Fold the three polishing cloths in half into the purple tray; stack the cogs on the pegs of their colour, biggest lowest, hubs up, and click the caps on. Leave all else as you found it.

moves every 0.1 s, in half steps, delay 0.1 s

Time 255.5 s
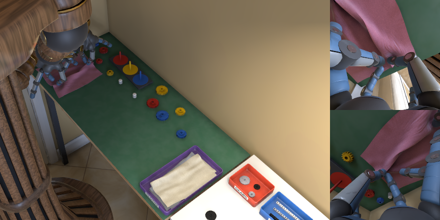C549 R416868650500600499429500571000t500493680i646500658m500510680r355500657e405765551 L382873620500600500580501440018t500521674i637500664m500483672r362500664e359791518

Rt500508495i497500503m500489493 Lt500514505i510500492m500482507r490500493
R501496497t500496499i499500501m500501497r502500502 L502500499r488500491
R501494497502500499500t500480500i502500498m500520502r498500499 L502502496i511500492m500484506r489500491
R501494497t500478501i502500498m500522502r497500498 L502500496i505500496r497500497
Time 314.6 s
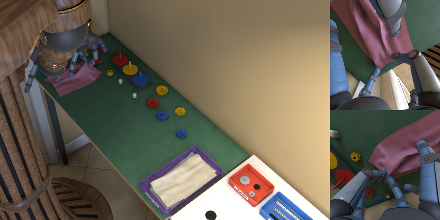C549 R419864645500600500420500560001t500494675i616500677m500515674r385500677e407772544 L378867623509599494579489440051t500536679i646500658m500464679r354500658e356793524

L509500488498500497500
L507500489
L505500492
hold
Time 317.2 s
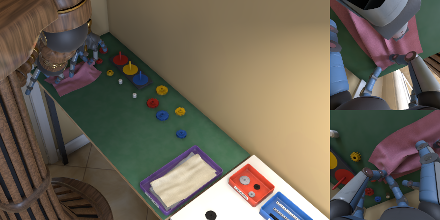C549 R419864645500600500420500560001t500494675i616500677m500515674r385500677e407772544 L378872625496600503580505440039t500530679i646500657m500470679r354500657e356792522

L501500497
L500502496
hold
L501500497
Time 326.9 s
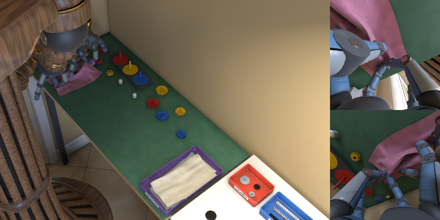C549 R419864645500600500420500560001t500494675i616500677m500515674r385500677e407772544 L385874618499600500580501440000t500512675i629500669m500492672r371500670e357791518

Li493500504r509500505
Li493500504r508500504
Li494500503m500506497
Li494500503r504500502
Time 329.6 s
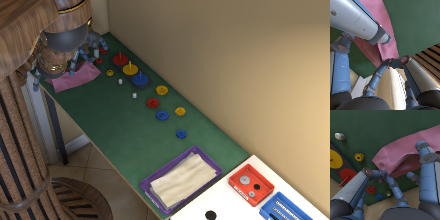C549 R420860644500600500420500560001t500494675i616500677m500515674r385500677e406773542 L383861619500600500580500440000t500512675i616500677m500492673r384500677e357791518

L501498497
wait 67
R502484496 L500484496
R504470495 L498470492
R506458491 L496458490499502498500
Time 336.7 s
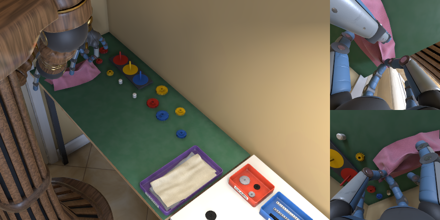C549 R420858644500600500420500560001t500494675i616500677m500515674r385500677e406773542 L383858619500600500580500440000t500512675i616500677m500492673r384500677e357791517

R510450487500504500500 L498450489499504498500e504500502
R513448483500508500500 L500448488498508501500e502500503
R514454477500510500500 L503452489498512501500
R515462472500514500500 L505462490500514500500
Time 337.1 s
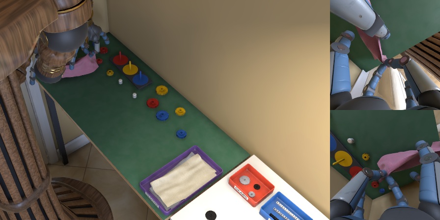C549 R422848641500600501423500563001t500494675i616500677m500515674r385500677e405775538 L383848617500600500577500436000t500512675i616500677m500492673r384500677e357790516

R518472468498518501500 L505472492500516500500
R517480466498520501500e494510483 L506480494498518501500
R519488462500520500500e494510478 L507486496498520501500
R519492462499520498500e500512477 L507490496500522500500
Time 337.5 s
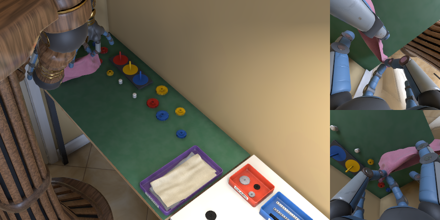C549 R426842634500600501432499573001t500494675i616500677m500515674r385500677e404778533 L384842616500600500568500427000t500512675i616500677m500492673r384500677e355791517

R519492462497522499500 L507492493500522500500
R519492462498522501500 L509492495500520500500
R519492462500522500500 L510492496500520500500
R517492463500522500500 L510492496500522500500
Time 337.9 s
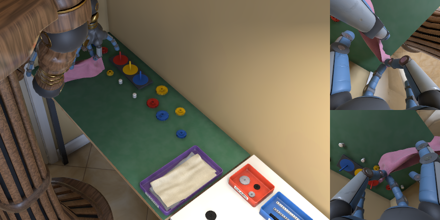C549 R430840627500600501445499584001t500494675i616500677m500515674r385500677e405781526 L386840615500600500555500416000t500512675i616500677m500492673r384500677e353792518

R516494462498520501500 L510494496500522500500
R515496463498520501500 L510494496500520500500
R515498463500522500500 L512496497500520500500
R512498462500522500500 L515498498500522500500
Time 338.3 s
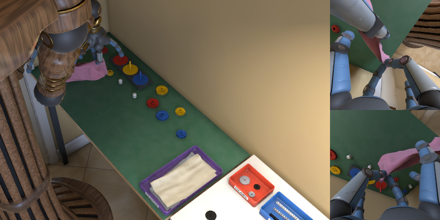C549 R434839619500600501460499592001t500494675i616500677m500515674r385500677e407785520 L388839615500600500540500408000t500512675i616500677m500492673r384500677e351792520

R512498462498520501500e503508477 L515498498500522500500
R513498464498520501500e501508478 L515496498499522498500
R513498464498522501500 L515498498499522498500
R512498462498522501500 L514498496502520499500
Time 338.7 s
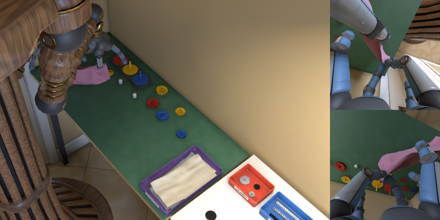C549 R437839611500600501476499597001t500494675i616500677m500515674r385500677e408788513 L391839615500600499523499403000t500512675i616500677m500492673r384500677e349793523

R512498462499520498500 L512498497502520499500
R511498465499518498500 L513496499500520500500
R510498470498518501500 L513496499500518500500
R507500477498514501500 L508498498500512500500
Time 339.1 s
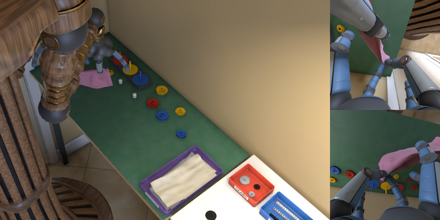C549 R439839603501600501491499600001t500494675i616500677m501515674r385500677e412791505 L394839615500600500508500400000t500512675i616500677m500492673r384500677e348794525

R506500482500508500500 L505500497500508500500
hold
hold
R499498498498500501500 L499498498
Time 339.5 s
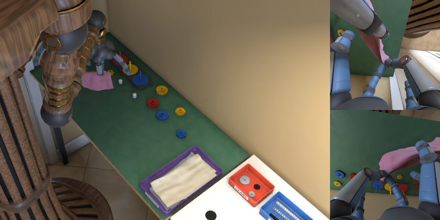C549 R440839601500600501497499600001t500494675i616500677m501515674r385500677e414792502 L395839615500600500503500400000t500511675i616500677m500492673r384500677e347794526

hold
hold
hold
hold
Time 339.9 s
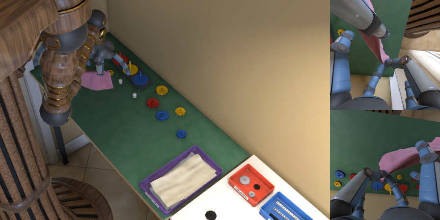C549 R440839601500600500497500600001t500494675i616500677m501515674r385500677e413792503 L395839615500600500503500400000t500512675i616500677m500492673r384500677e347794526

hold
hold
hold
hold
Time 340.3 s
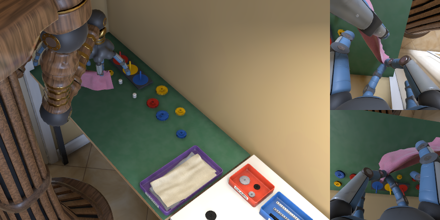C549 R440839601500600500497500600001t500494675i616500677m501515674r385500677e413792503 L395839615500600500503500400000t500512675i616500677m500492673r384500677e347794526

hold
hold
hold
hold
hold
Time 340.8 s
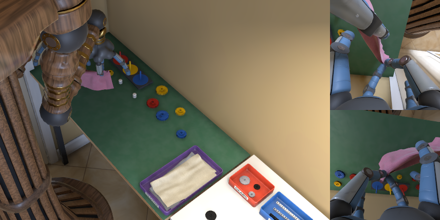C549 R440839601500600500497500600001t500494675i616500677m501515674r385500677e413792503 L395839615500600500503500400000t500512675i616500677m500492673r384500677e347794526

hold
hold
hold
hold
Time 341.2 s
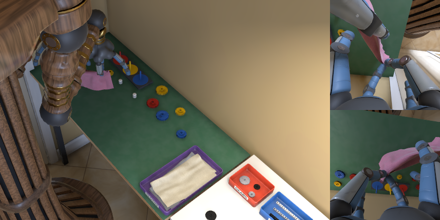C549 R440839601500600500497500600001t500494675i616500677m501515674r385500677e413792503 L395839615500600500503500400000t500512675i616500677m500492673r384500677e347794526

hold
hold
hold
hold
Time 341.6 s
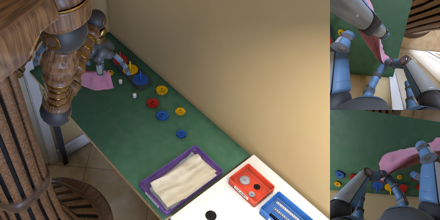C549 R440839601500600500497500600001t500494675i616500677m501515674r385500677e413792503 L395839615500600500503500400000t500512675i616500677m500492673r384500677e347794526

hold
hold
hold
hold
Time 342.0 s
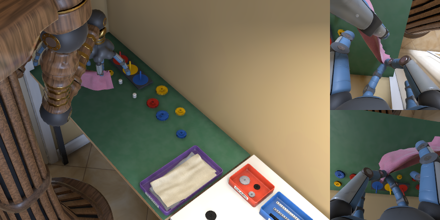C549 R440839601500600500497500600001t500494675i616500677m501515674r385500677e413792503 L395839615500600500503500400000t500511675i616500677m500492673r384500677e347794526

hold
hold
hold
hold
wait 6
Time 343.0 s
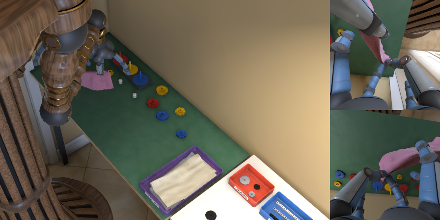C549 R440839601500600500497500600001t500494675i616500677m501515674r385500677e413792503 L395839615500600500503500400000t500511675i616500677m500492673r384500677e347794526

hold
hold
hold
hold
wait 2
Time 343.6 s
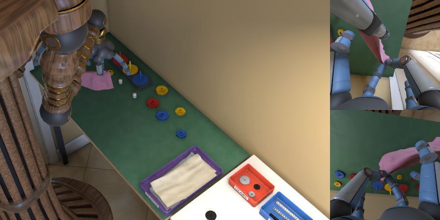C549 R440839601500600500497500600001t500494675i616500677m501515674r385500677e413792503 L395839615500600500503500400000t500511675i616500677m500492673r384500677e347794526

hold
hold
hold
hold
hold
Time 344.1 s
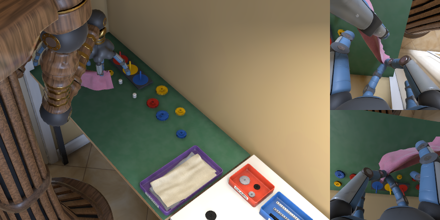C549 R440839601500600500497500600001t500494675i616500677m501515674r385500677e413792503 L395839615500600500503500400000t500511675i616500677m500492673r384500677e347794526

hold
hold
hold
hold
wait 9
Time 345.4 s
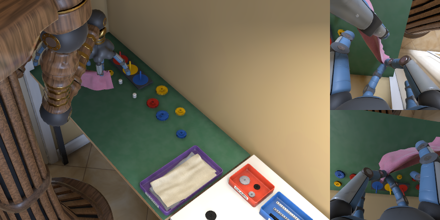C549 R440839601500600500497500600001t500494675i616500677m501515674r385500677e413792503 L395839615500600500503500400000t500512675i616500677m500492673r384500677e347794526

B500500494
B500500482
B500500468
B500500456
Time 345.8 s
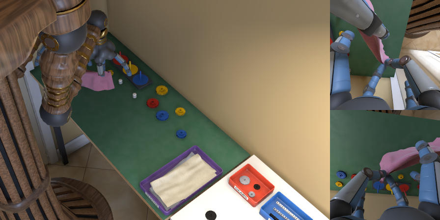C549 R443839599500600500500500600001t500494675i616500677m501515674r385500677e413792502 L398839614500600500500500400000t500512675i616500677m500492673r384500677e348794527

B500500445
B500500437
B500500431
B500500428
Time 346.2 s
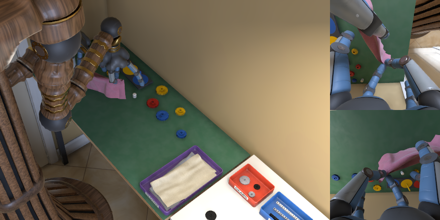C549 R458839587500600500516500599001t500494675i616500677m501515674r385500677e414792496 L417839609500600500484500401000t500512675i616500677m500492673r384500677e353794531

B500500428
B500500430
B500500436
B500500444
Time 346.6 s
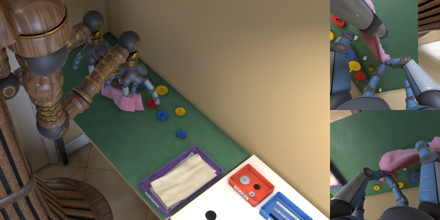C549 R476839567500600500537500593001t500494675i616500677m501515674r385500677e413792488 L441839598500600500463500407000t500512675i616500677m500492673r384500677e361794536

B500500453
B500500465
B500500479
hold
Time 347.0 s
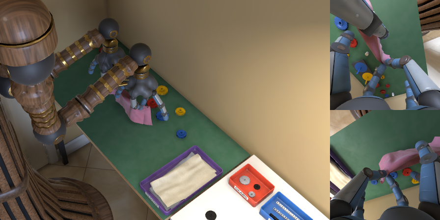C549 R485839553500600500550500587001t500494675i616500677m501515674r385500677e411792483 L454839588500600500450500413000t500512675i616500677m500492673r384500677e367794538

hold
B500500500
hold
hold
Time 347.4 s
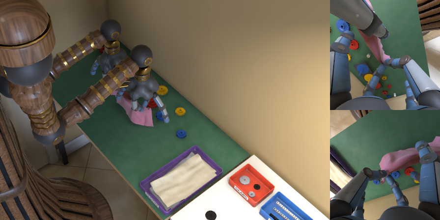C549 R486839550500600500552500586001t500494675i616500677m501515674r385500677e411792482 L456839586500600500448500414000t500512675i616500677m500492673r384500677e368794538

hold
hold
hold
hold
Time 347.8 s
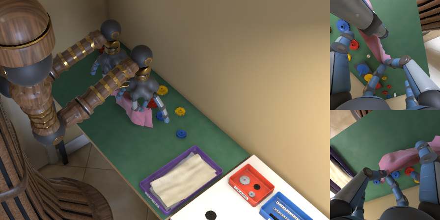C549 R486839550500600500552500586001t500494675i616500677m501515674r385500677e411792482 L456839586500600500448500414000t500511675i616500677m500492673r384500677e368794538

hold
hold
hold
hold
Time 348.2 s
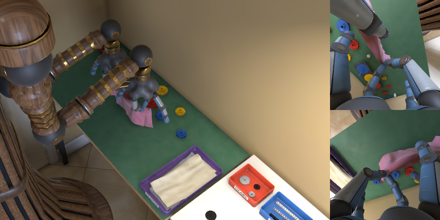C549 R486839550500600500552500586001t500494675i616500677m501515674r385500677e411792482 L456839586500600500448500414000t500512675i616500677m500492673r384500677e368794538

hold
hold
hold
hold
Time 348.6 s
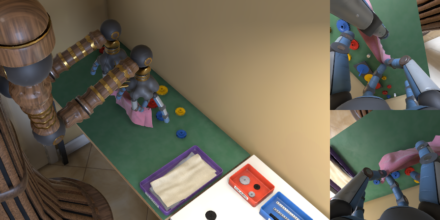C549 R486839550500600500552500586001t500494675i616500677m501515674r385500677e411792482 L456839586500600500448500414000t500512675i616500677m500492673r384500677e368794538

hold
R496498489500506500500 L505496494500506500500
R493494481500512500500 L514494489500512500500
R492492474500518500500 L520494485500518500500
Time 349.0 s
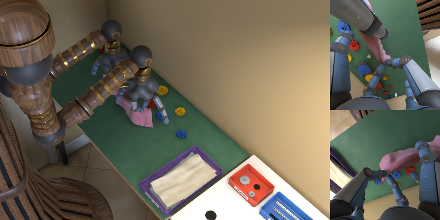C549 R486839549500600500555500584001t500494675i616500677m501515674r385500677e411792482 L457838585500600500446500416000t500512675i616500677m500492673r384500677e368794538

R493492468500524500500m499492496e514512458 L524492483500524500500
R493492468500524500500e548518428 L527492482500524500500
R494494471500520500500e569518416 L526492483500520500500
R493494468501520503500e570512418 L524492483500520500500
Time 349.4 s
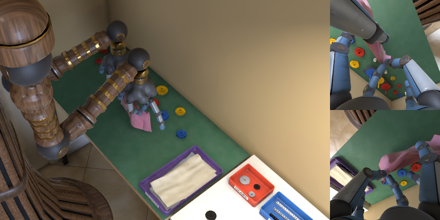C549 R485837543501600500568499573001t500494675i616500677m501515674r385500677e415795471 L463837582499600500432500426000t500512675i616500677m500492673r384500677e370795544

R491494467501522503500e563504424 L525492481501524498500
R490492464501524503500e553500432 L527492482499524497500
R489492464501526503500e536498444 L527490482498524499500
R489492464499526502500 L527490482500526500500
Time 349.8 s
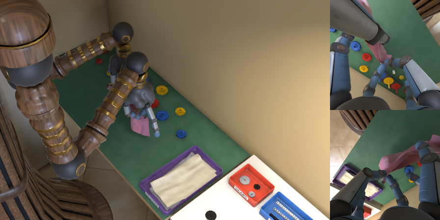C549 R483835536501600500580499560001t500494675i616500677m502515674r385500677e430796453 L469836578500600500420500440000t500511675i616500677m500492673r384500677e373796549

R488492465499524502500 L527492484500526500500
R490492466501524503500 L529492481498526499500
R492492465501526503500e518494458 L530490479498524499500
R495494464499526502500 L532492475498524499500
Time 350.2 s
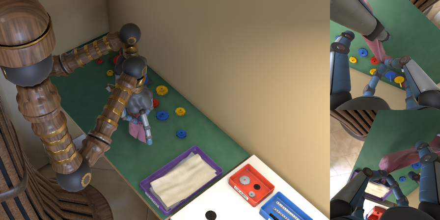C549 R481834529501600500590499543001t500494675i616500677m502515674r385500677e436795441 L476834574500600500410500457000t500511675i616500677m500492673r384500677e378796557

R497494465499524502500 L537492469499526497500
R499492466500524500500 L539492465499526497500
R500494467500526500500 L540494462500526500500
R502494468499526502500 L542494463500524500500
